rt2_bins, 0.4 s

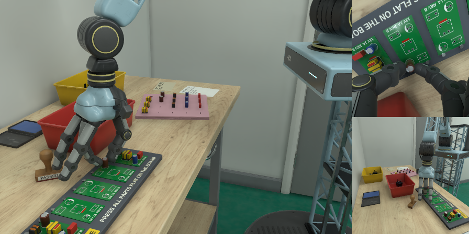R 695 294 47, 5 5 -100, 74 67 7, 11, tips 0 -19 176, 30 110 169, 0 16 178, -30 101 173. Camera 507 962 431, 2 -92 -39, -100 -2 0

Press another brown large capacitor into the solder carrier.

0 128 128 122 128 128 128 255 128 141 122 128 127 128 128 110 117 128 124 129
